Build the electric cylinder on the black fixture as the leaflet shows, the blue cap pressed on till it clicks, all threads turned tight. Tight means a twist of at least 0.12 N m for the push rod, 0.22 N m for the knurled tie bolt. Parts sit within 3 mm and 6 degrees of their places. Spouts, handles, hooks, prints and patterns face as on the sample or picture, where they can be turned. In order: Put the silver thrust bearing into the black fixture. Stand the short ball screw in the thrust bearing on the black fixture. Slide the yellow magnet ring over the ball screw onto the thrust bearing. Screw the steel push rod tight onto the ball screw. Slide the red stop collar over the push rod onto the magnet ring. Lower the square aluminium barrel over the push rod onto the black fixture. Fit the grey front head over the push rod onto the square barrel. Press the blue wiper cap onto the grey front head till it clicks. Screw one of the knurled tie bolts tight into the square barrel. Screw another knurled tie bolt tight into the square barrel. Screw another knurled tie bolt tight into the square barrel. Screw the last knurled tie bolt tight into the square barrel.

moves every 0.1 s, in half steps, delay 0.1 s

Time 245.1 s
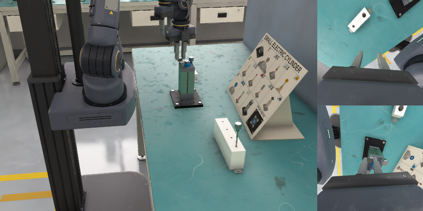C529 R519627578500600500592500538018e460526548 L506619639500600500438500422043e437523643

hold
R498498499501502498510
hold
hold
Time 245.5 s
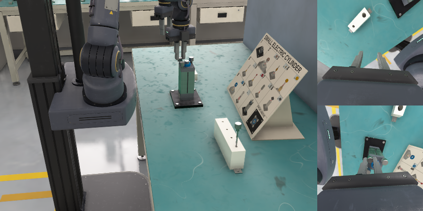C529 R519627578500600500593500537017e460526548 L506619639500600500438500422043e437523643

hold
R498498496
R498486496500500500500
R499472494500496500508
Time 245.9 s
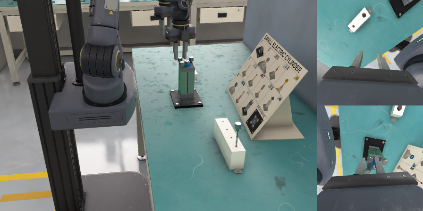C529 R519627578500600500593500536027e460526548 L506619639500600500438500422043e437523643

R506462475500484500500
R513462448500468500500
R522474420500454500500
R529488400498444499500e521482432
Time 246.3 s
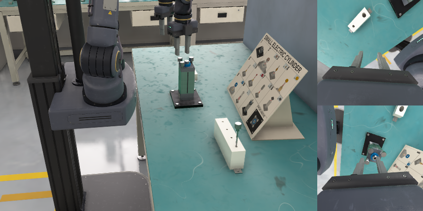C529 R521619571500600500586500551035e460523541 L506619639500600500438500422043e437523643

R530496396498438499500e524486431
R528498395500432500500e527490428
R528500395500430500500
R532500390498426499500
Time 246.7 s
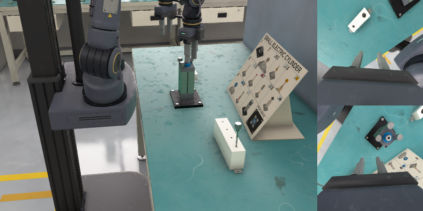C529 R528619549500600501553499585035e465519526 L506619639500600500438500422043e437522643

R532500393498424499500
R530500396500422500500
R531500394498420499500
R531500394498420499500
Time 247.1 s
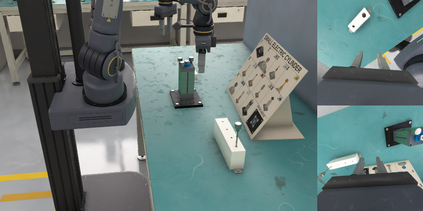C529 R534619529500600501506499600035e470519511 L506619639500600500438500422043e437522643

R531500394497420500500
R531500394497420500500
R532500393500422500500
R532500393500424500500
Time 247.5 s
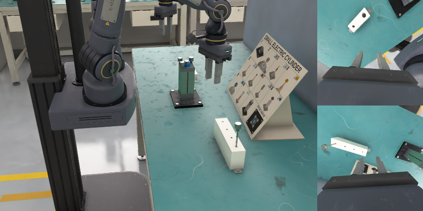C529 R541619506500600500450500587035e474521502 L506619639500600500438500422043e437522643

R531500394498426499500
R530500396498428499500
R529502398500432500500e537520479
R529508400500438500500e542524479
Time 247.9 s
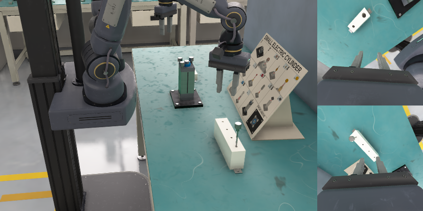C529 R549619481500600500410500543035e480525495 L506619639500600500438500422043e437522643

R526520415500446497500e543528477
R520534431498456499500
R510536458498472499500
R504532481498486499500
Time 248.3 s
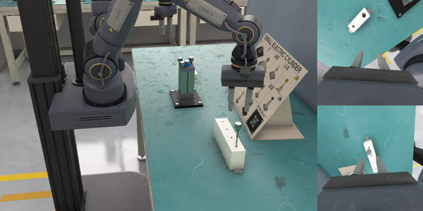C529 R554624465500600500401500510035e489530491 L506619639500600500438500422043e437523643

R500516497
R499504502
hold
hold
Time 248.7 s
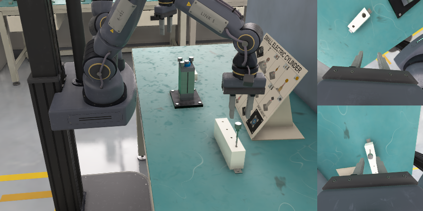C529 R555628462500600500400500504035e492532489 L506618639500600500438500422043e437522643

hold
hold
R498498503
hold
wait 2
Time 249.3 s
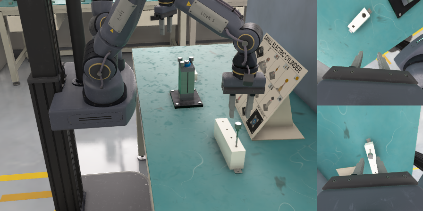C529 R555628463500600499400500504035e491532490 L506619639500600500438500422043e437523643

R498506499
R498516499
R496528499502498501500
R496534499
R498530499501500498500
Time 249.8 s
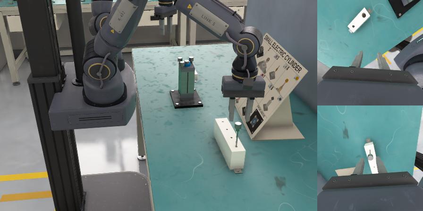C529 R555632463500600500400500504035e493533489 L506619639500600500438500422043e437523643

R497522500501500498465
R497510500500500500500
hold
hold
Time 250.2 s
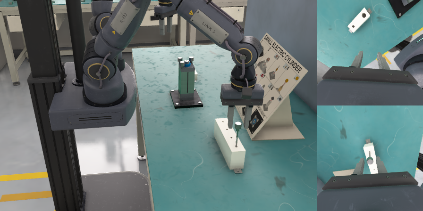C529 R555637462500600501400500503033e495535488 L506619639500600500438500422043e437523643

hold
hold
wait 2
R499484502
R499466502
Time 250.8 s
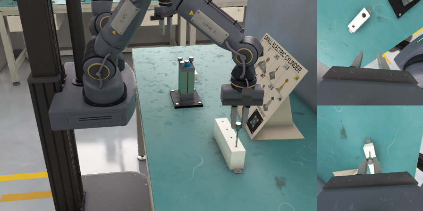C529 R555637462500600500400500503018e495535489 L506619639500600500438500422043e437523643

R497444500
R497432500
R497432500
R498440503500498500500
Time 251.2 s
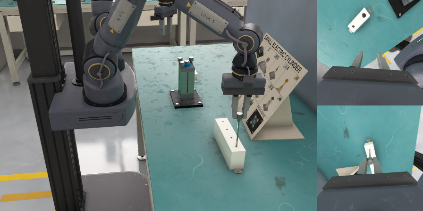C529 R555629462500600500400500503018e491532489 L506619639500600500438500422043e437522643

R494454523500490500500
R487466550500480500500
R480472579500468500500
R478470597500460500500
